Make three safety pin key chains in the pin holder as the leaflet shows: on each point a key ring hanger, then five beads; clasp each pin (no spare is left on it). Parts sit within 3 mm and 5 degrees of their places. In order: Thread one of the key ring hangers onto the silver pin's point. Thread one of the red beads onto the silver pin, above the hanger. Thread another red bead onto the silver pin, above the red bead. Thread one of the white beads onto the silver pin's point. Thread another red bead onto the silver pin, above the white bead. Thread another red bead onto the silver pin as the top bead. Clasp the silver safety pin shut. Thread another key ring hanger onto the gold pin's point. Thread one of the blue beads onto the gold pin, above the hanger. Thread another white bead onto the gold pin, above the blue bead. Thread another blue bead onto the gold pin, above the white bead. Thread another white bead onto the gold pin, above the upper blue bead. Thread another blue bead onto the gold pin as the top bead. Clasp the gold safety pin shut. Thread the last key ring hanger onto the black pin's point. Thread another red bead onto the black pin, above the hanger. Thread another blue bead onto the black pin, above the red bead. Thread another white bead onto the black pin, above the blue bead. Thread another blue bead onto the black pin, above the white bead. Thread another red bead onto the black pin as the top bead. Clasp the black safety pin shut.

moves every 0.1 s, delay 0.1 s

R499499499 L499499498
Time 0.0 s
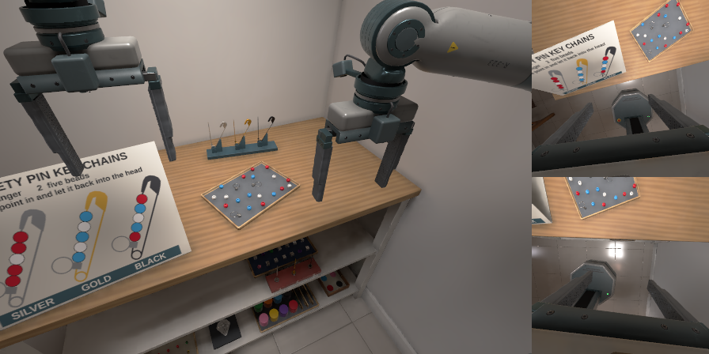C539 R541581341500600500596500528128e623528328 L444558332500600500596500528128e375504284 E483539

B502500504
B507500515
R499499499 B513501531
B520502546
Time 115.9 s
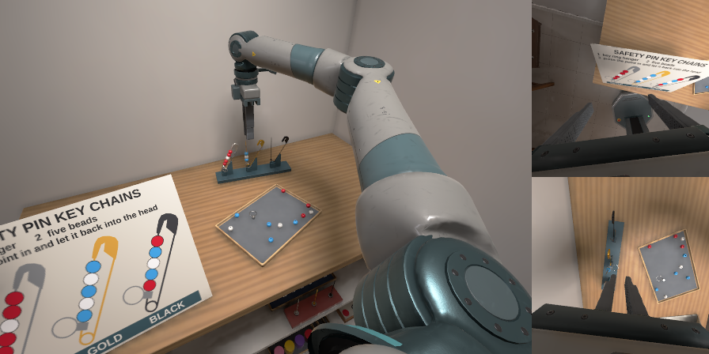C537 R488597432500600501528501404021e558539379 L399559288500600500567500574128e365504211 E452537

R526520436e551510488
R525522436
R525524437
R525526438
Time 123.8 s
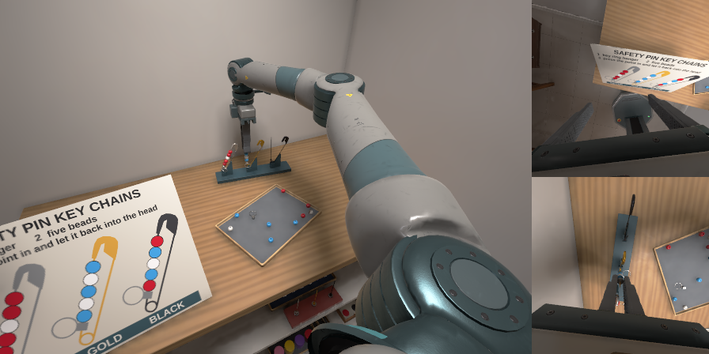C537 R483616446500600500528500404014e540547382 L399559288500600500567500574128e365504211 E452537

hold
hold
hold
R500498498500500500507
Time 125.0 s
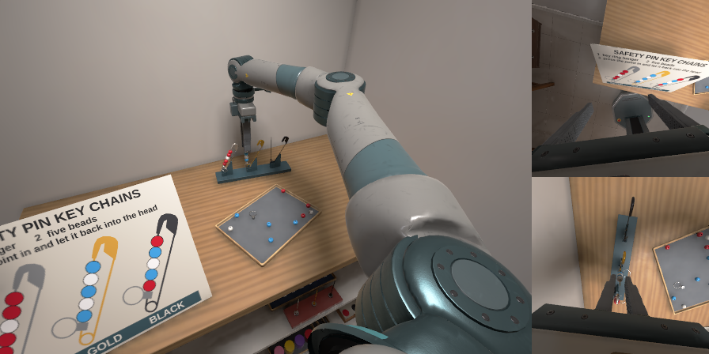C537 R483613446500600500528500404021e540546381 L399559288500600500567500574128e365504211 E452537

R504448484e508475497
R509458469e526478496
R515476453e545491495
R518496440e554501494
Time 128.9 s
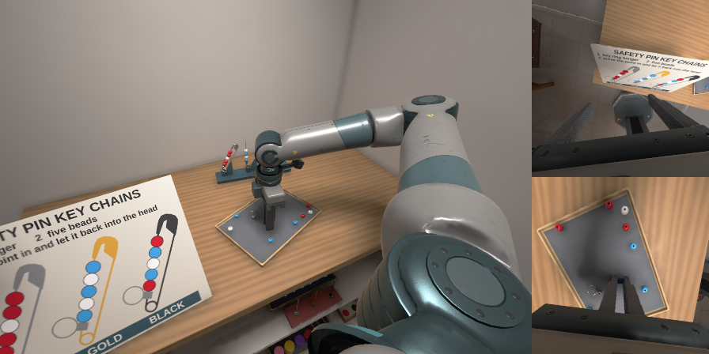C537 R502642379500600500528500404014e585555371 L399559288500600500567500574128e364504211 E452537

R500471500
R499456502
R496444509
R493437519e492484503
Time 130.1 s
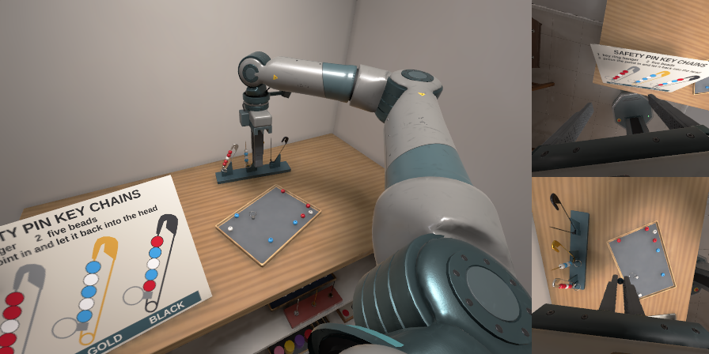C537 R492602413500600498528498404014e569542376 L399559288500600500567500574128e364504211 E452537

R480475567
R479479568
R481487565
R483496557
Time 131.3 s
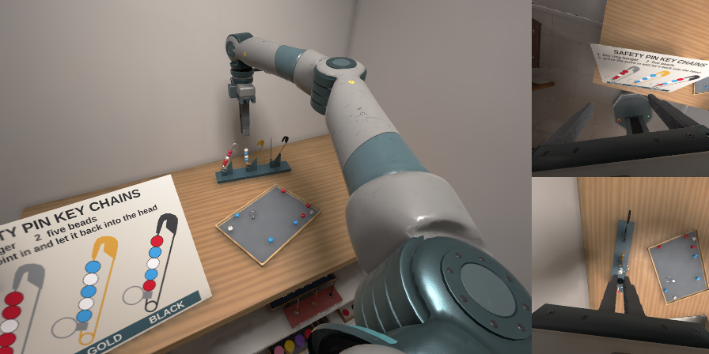C537 R483600446500600500528500404014e538539381 L399559288500600500567500574128e365504211 E452537

hold
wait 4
R500505499
R500512499
R500516499
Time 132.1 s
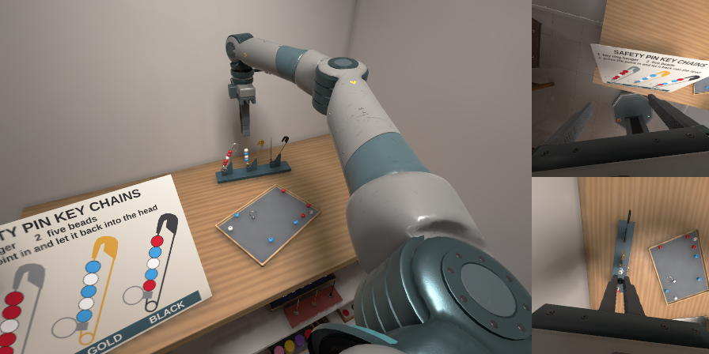C537 R483600446500600501528501404014e539539381 L399559288500600500567500574128e365504211 E452537

R500515498
R500514498
R500514498500500500500
R501517498
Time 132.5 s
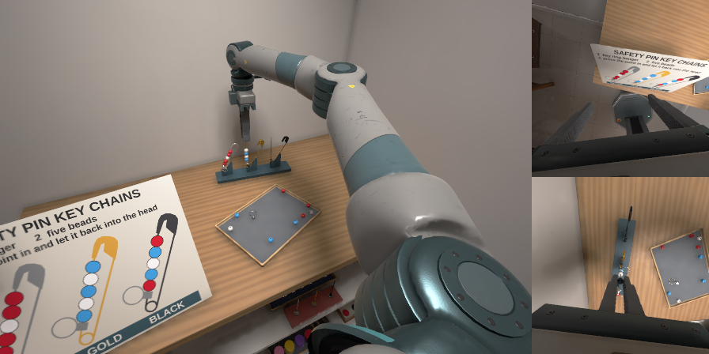C537 R483606446500600500528501404014e539542381 L399559288500600500567500574128e365504211 E452537

R501520498
R501519498
R500514499
R500508498
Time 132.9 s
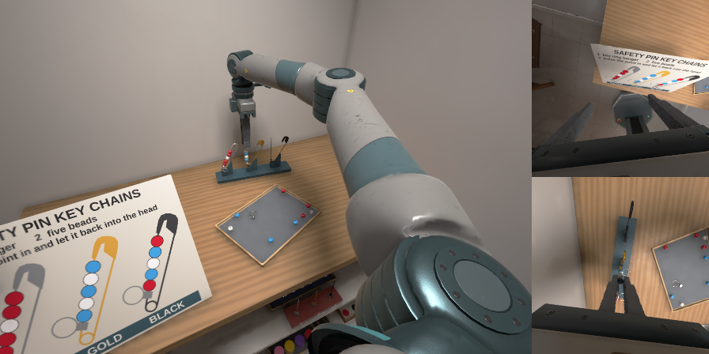C537 R483611446500600500528500404014e539544381 L399559288500600500567500574128e365504211 E452537

R500503498
hold
hold
R500498498500500500506
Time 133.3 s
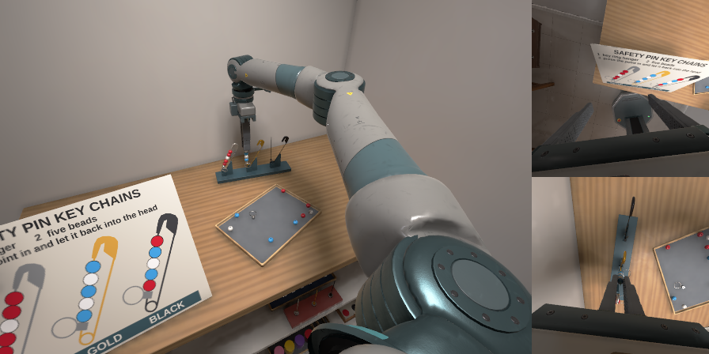C537 R483614446500600500528500404014e539546382 L399559288500600500567500574128e365504211 E452537

hold
hold
hold
R499500498
R492506496
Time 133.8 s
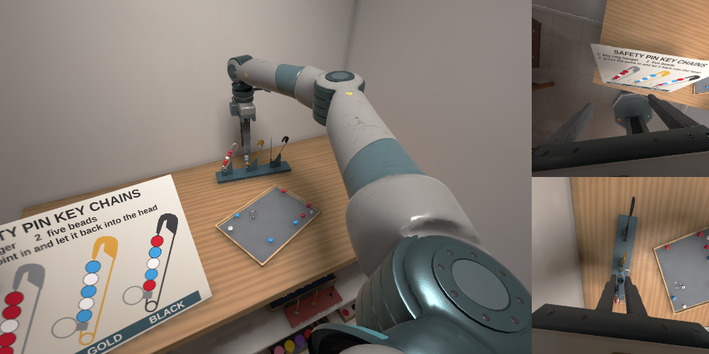C537 R483614446500600500528500404020e539546381 L399559288500600500567500574128e365504211 E452537

R484513494
R484513494
R490508495500500500490
R500502498
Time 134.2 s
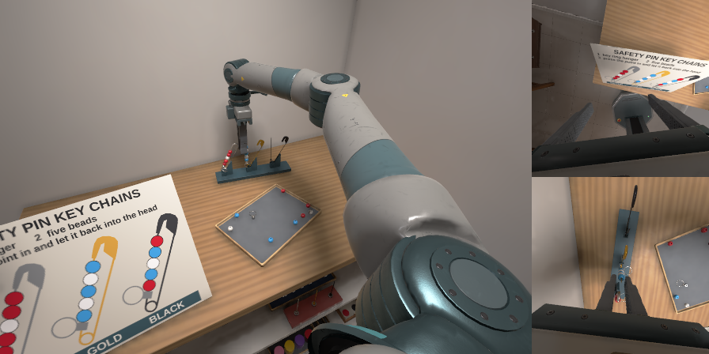C537 R478618445500600500528500404020e536547382 L399559288500600500567500574128e365504211 E452537

R507499499
R512499500
R516501500
R518502500
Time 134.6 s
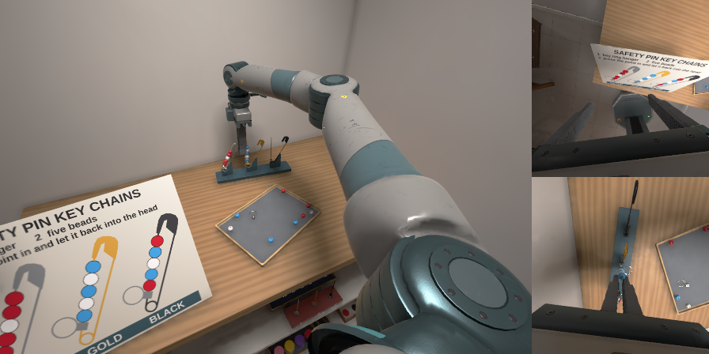C537 R480618445500600500528500404010e539548382 L399559288500600500567500574128e365504211 E452537

R519504500
R518505500
R516506501
R512505501
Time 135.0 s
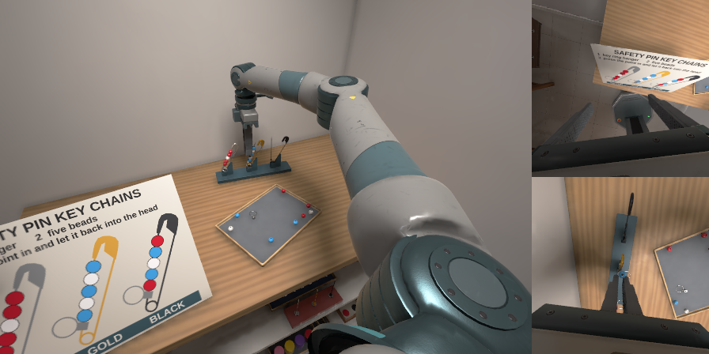C537 R485619446500600500528500404010e543548382 L399559288500600500567500574128e365504211 E452537

R509504502
R506503503
R503502504
hold
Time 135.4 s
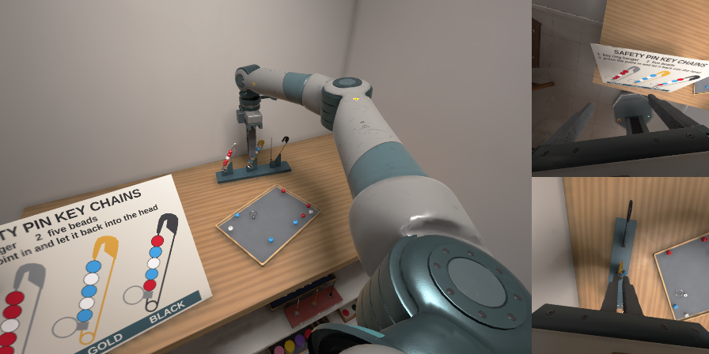C537 R488620447499600500528500404010e544549382 L399559288500600500567500574128e365504211 E452537

R500500501
R500499500
R499499499
R499498499
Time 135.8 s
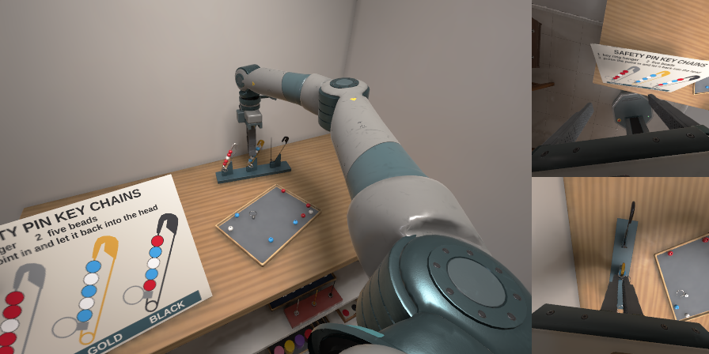C537 R487620448499600500528500404010e543549382 L399559288500600500567500574128e365504211 E452537

R499498498
R499498498
hold
R500498498
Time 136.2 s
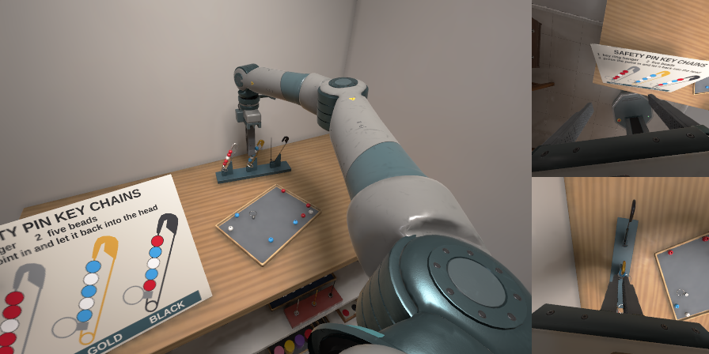C537 R486620447500600500528500404010e542549382 L399559288500600500567500574128e365504211 E452537

R500498498500500499510
hold
R499498499
R498498498
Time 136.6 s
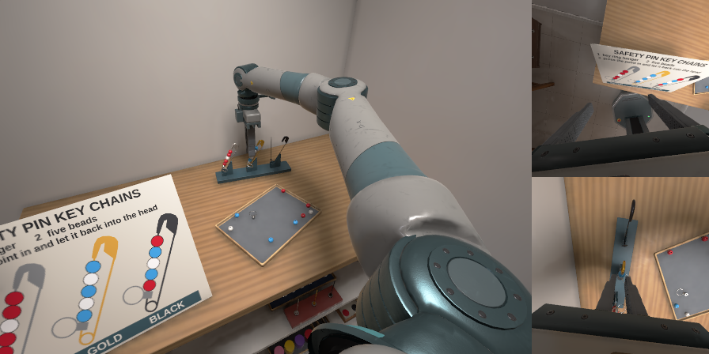C537 R486620447500600500528500404020e542549382 L399559288500600500567500574128e365504211 E452537

hold
hold
hold
hold
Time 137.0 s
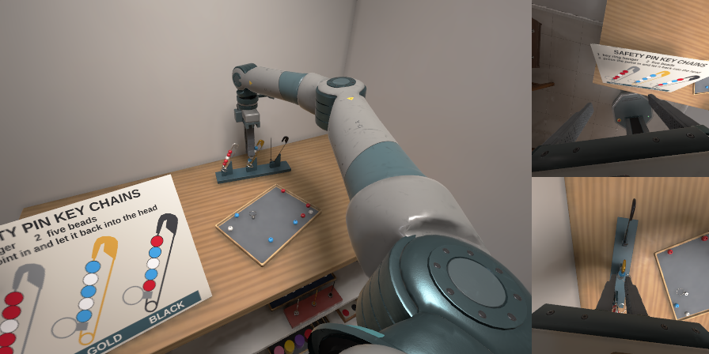C537 R486620447500600500528500404020e541549382 L399559288500600500567500574128e365504211 E452537

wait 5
R500489498
R500480498e495489499
R500470498
R500466498
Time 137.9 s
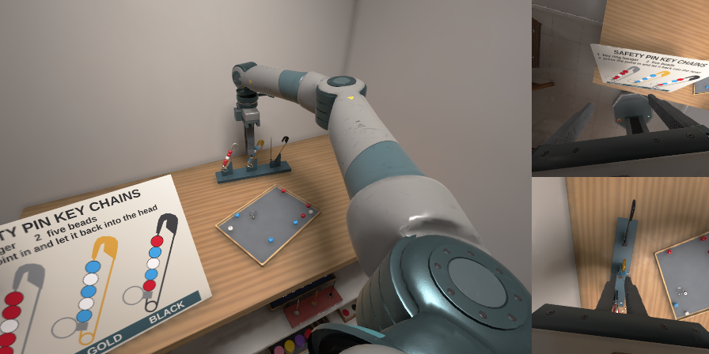C537 R486618447500600500528500404020e541548381 L399559288500600500567500574128e365504211 E452537

R500465498
R501464498500499500500
R501461494500492501500
R501460487500484502500
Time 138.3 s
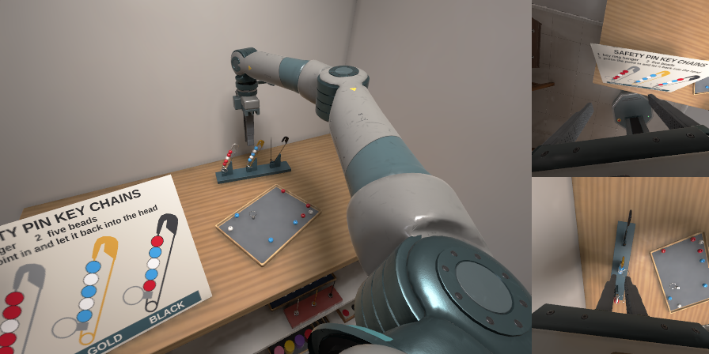C537 R486606447500600500528500404020e541541381 L399559288500600500567500574128e365504211 E452537

R502469472500478502500
R503482457499475502500
R504497446499474502500
R505508442498474502500
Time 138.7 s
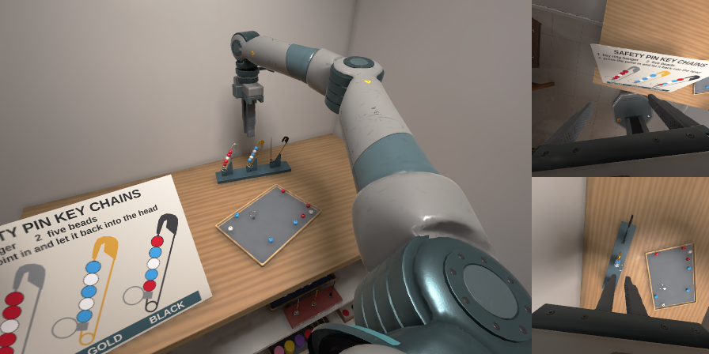C537 R486598441498600500546501411020e548538380 L399559288500600500567500574128e365504211 E452537

R505515441498474501500
R505520441497474501500
R504522441497474501500
R504524442497474502500
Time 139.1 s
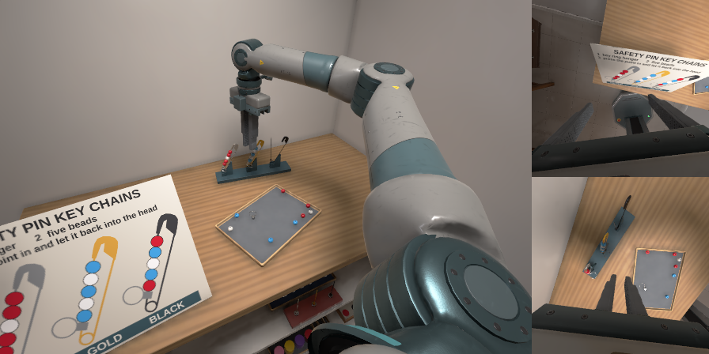C537 R487601423497600498570501428020e561541378 L399559288500600500567500574128e364504211 E452537

R505526442497474502500e522510495
R505528443497474501500
R505529445497474501500
R504532447497474501500
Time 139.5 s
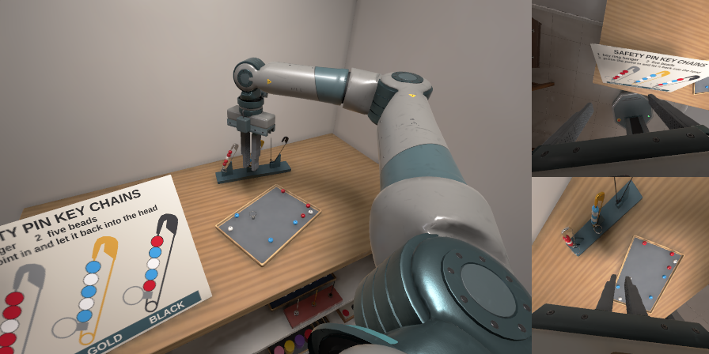C537 R489611403497600495589500454020e571546376 L399559288500600500567500574128e364504211 E452537

R504537452497473501500
R504543458497473500500
R504546469497474500500
R502545479497474500500
